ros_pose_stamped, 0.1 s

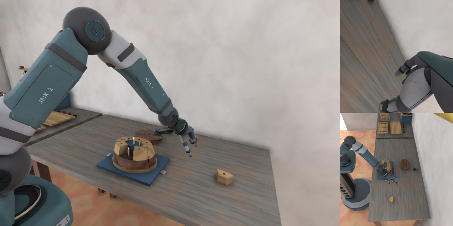R 589 -289 103, 5 -40 -92, 100 -4 8, 43, tips 15 7 124, 15 87 126, 7 43 74. Base. Camera -93 -431 514, 88 33 -34, 36 -93 3
pose: {position: {x: 0.5887, y: -0.2895, z: 0.1029}, orientation: {x: 0.713, y: 0.671, z: -0.119, w: 0.166}}
gripper: {position: 0.0426}
thumb: {thumb_x: 0.0151, thumb_y: 0.0074, thumb_z: 0.1242}
index: {index_x: 0.0150, index_y: 0.0868, index_z: 0.1256}
middle: {middle_x: 0.0065, middle_y: 0.0432, middle_z: 0.0738}
base: {forward: 0.0000, left: 0.0000, turn_left: 0.000}

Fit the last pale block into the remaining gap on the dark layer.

pose: {position: {x: 0.5780, y: -0.3442, z: 0.0893}, orientation: {x: 0.715, y: 0.658, z: -0.147, w: 0.184}}
gripper: {position: 0.0429}
thumb: {thumb_x: 0.0152, thumb_y: 0.0071, thumb_z: 0.1242}
index: {index_x: 0.0150, index_y: 0.0870, index_z: 0.1256}
middle: {middle_x: 0.0065, middle_y: 0.0438, middle_z: 0.0732}
base: {forward: 0.0001, left: 0.0000, turn_left: 0.000}
